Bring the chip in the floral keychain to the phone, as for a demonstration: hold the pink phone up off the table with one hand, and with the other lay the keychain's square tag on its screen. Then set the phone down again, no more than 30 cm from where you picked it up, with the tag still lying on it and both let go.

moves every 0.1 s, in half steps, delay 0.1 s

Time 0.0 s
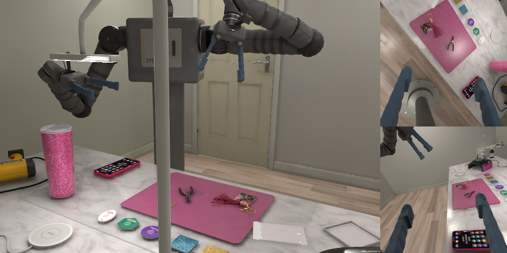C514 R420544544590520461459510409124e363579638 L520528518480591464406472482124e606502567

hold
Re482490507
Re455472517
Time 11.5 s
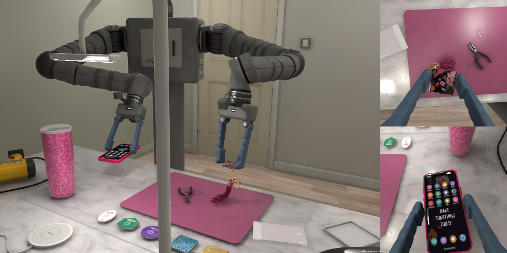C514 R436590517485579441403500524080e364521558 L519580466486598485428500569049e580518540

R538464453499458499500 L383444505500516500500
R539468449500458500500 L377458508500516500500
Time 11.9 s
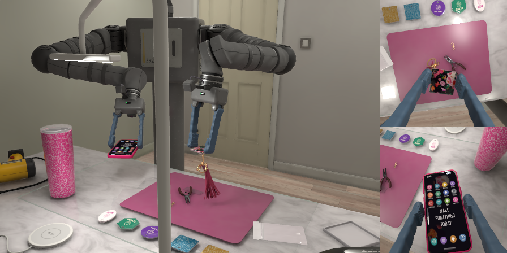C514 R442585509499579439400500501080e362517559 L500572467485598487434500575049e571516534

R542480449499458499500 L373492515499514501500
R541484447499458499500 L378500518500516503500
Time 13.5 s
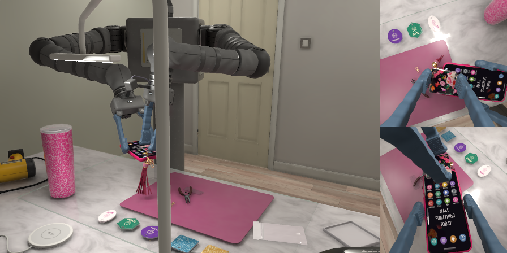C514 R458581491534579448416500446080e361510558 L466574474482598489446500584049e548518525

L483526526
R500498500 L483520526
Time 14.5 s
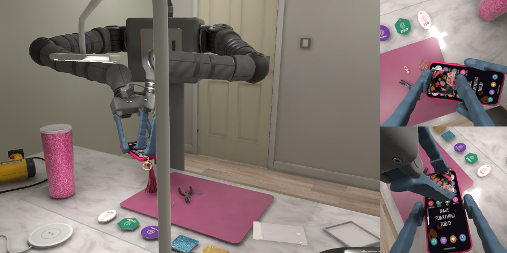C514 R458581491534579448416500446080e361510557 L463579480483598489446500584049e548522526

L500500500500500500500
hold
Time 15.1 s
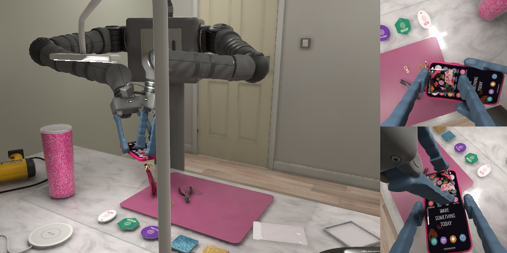C514 R458580491534579448416500446080e361510557 L463577480483598489446500584059e548521526

L551430511493500510500
L574424519489500520500
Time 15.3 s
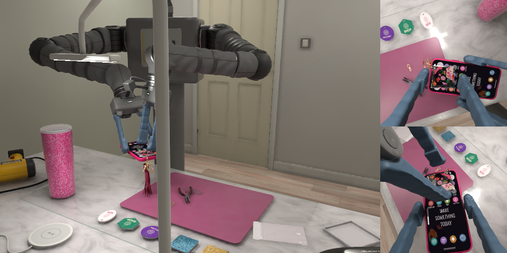C514 R458580491534579448416500446080e361510558 L467571480480597487446501584059e554518527

L586430526486500526540
L589444529483500528540
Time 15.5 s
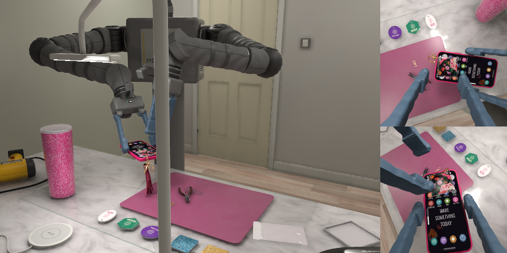C514 R458580491534579448416500446080e361510558 L474565483473595483446500584059e565518531

L582454528482500527540
L562468522486500523540
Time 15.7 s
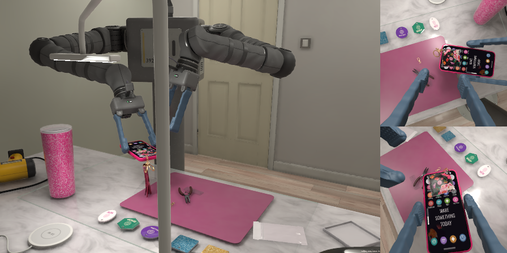C514 R458580491534579448416500446080e361510558 L482560485465591477446501584077e577519539

L541478515490500516540e560512551
L521488507496500507525
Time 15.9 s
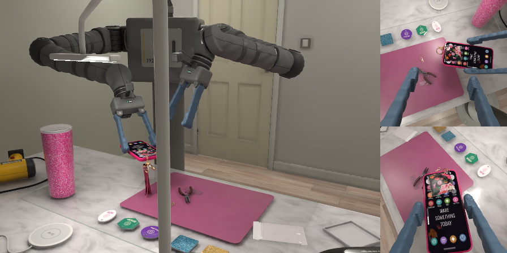C514 R458580491534579448416500446080e361510558 L487558487460588473446501584099e584520544

L508496503
hold
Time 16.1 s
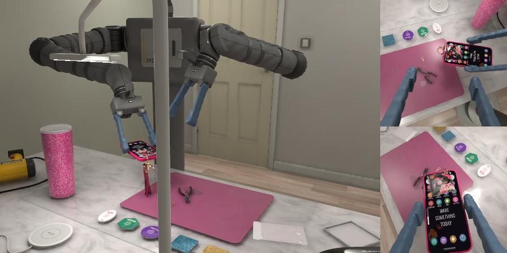C514 R458580491534579448416500446080e361510558 L488557487459587473446501584117e585521545

hold
hold
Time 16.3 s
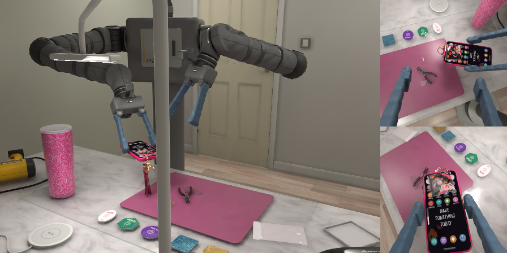C514 R458581491534579448416500446080e361510557 L488557487459587473446501584124e585521545

hold
hold
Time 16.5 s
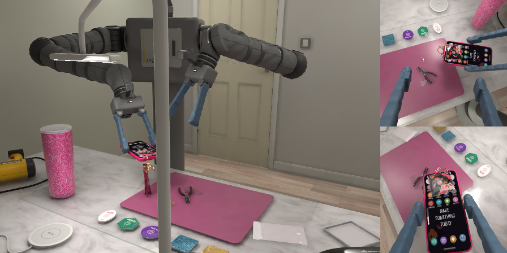C514 R458580491534579448416500446080e361510557 L488557487459587473446501584124e585521545

R493506510
R485516524
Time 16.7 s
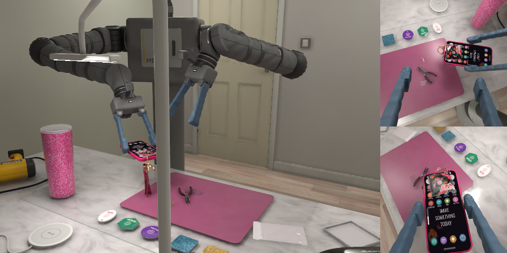C514 R458581491534579448416500446080e361510558 L488557487459587473446501584124e585521545

R469532545
R456546561500498500500
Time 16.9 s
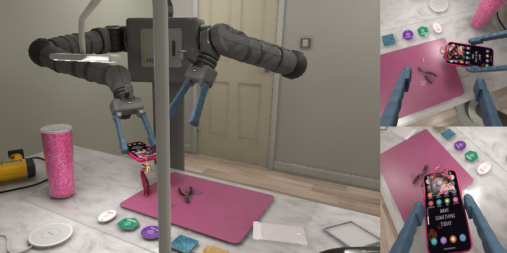C514 R455583494534579448416500446080e359512560 L488557487459587473446501584124e585521545

R448556572
R445564578
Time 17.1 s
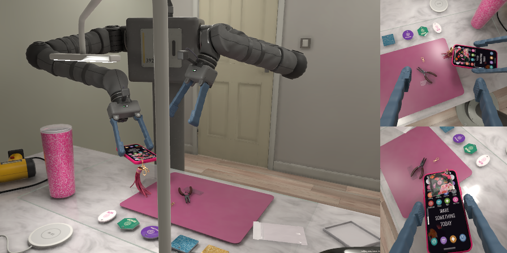C514 R451588501534579448416500445080e353516564 L488557487459587473446500584124e585521545

R447568579
R449568577
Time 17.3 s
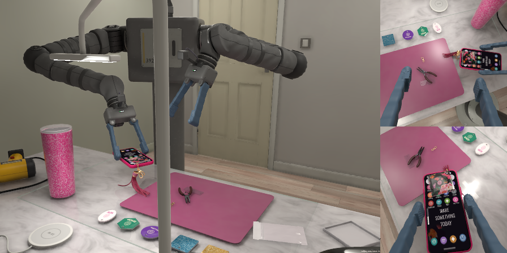C514 R446594508534579448417500445080e348520569 L488557487459587473446500584124e585521545

R454564570
R459556561501498501500
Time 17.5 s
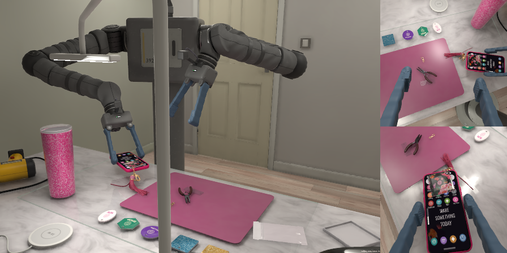C514 R442600514534579448417500445080e344524575 L488557487459587473446500584124e585521545

R468544550
R472532540
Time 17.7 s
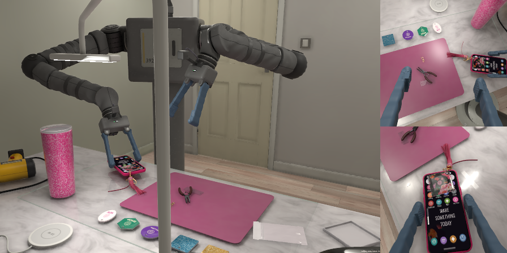C514 R438605519534579449417500444080e342526579 L488557487459587473446500584124e585521545

R480520531
R486512520
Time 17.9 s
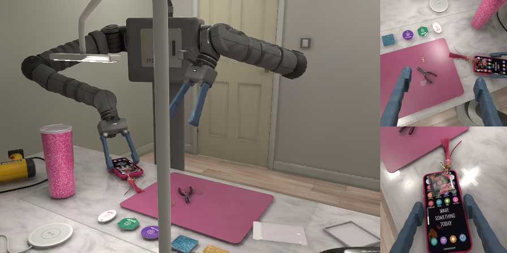C514 R436607522534579449417500444080e340528581 L488557487459587473446500584124e585521545

R493504510
hold
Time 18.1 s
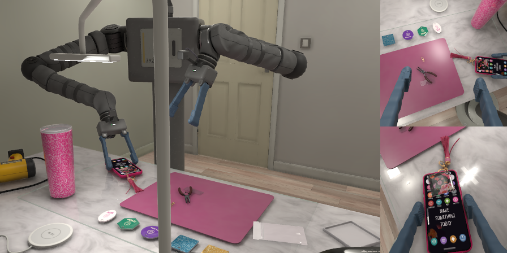C514 R436608523534579449417500444080e339528582 L488557487459587473446501584124e585521545

hold
R501502501
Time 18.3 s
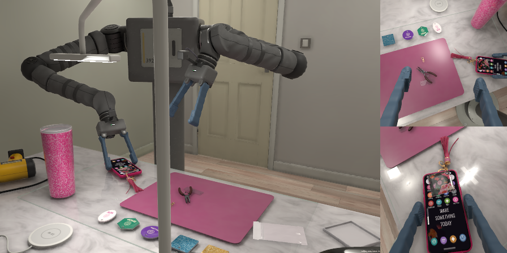C514 R435608523534578448417500444080e339528583 L488557487459587473446501584124e585521545

hold
R501504501503500500520
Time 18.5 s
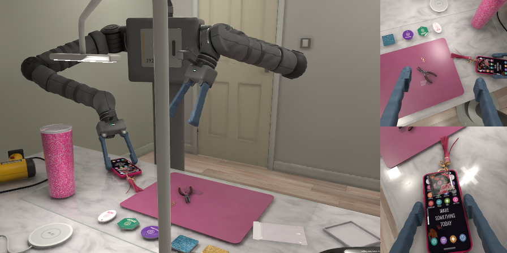C514 R435608523534578448417500444080e339528583 L488557487459587473446501584124e585521545

R500502500
hold
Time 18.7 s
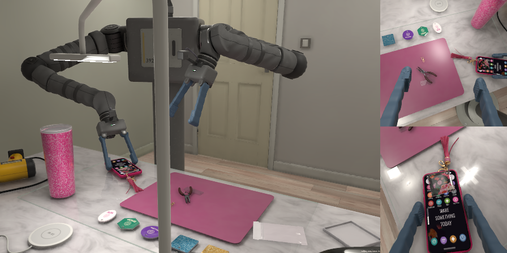C514 R436608524535579449417500444080e339528583 L488557487459587473446501584124e585521545

hold
R501500499500500500500
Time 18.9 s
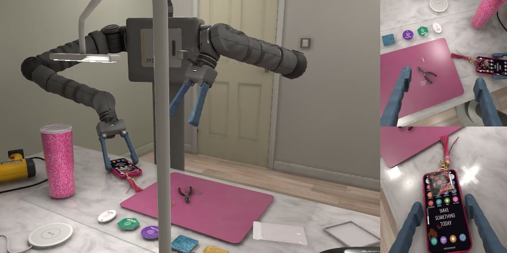C514 R436608524535579449417500444096e339528583 L488557487459587473446501584124e585521545

hold
R500498500
R499488501
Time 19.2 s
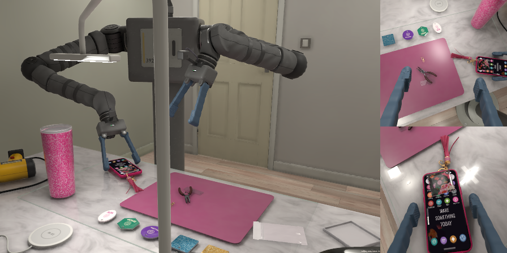C514 R436608523535579449417500444100e339528583 L488557487459587473446501584124e585521545

R496474504500500500524
R490452513
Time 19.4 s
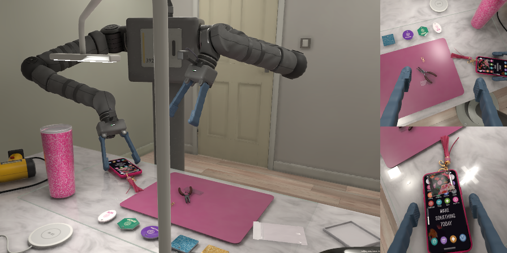C514 R435607524535579449417500444100e338527583 L488557487459587473446501584124e585521545

R485434524
R475424537
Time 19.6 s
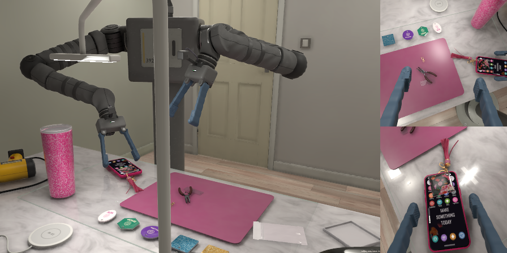C514 R435602525535579449417500444100e336524584 L488557487459587473446501584124e585521545

R469422545
R468430547
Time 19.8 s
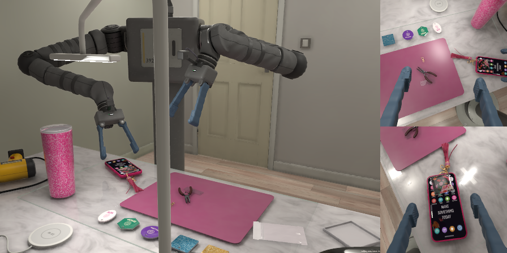C514 R433597527535579449417500444116e334522586 L488557487459587473446500584124e585521545

R469442545
R478460537
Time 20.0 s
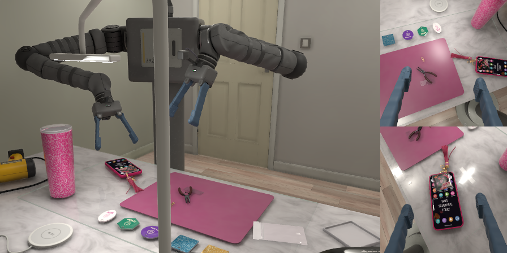C514 R429589533535579449417500444124e329516592 L488557487459587473446500584124e585521545

R485474524
R493488513
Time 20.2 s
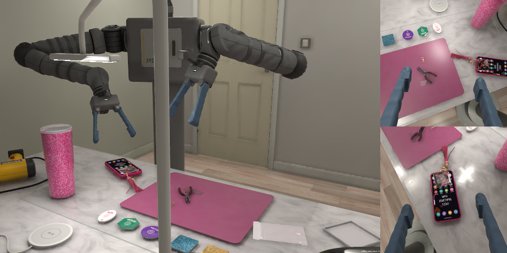C514 R427585536535579449417500444124e327514594 L488557487459587473446500584124e585521545

hold
hold
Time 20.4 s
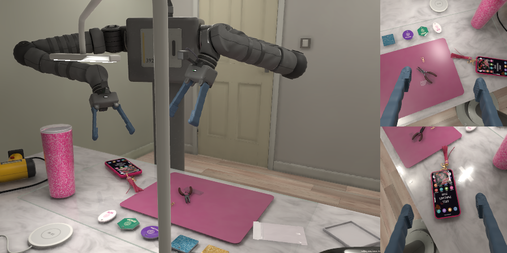C514 R427584537535579449417500444124e327513595 L488557487459587473446501584124e585521545

R500500500
hold
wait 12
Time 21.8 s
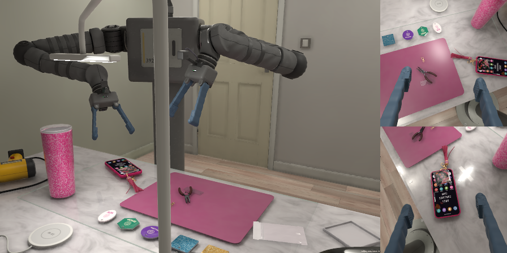C514 R427584537535579449417500444124e327513595 L488557487459587473446501584124e585521545

hold
hold
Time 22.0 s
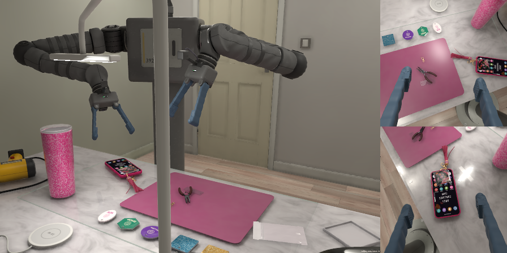C514 R427584537535579449417500444124e327513595 L488557487459587473446501584124e585521545

done
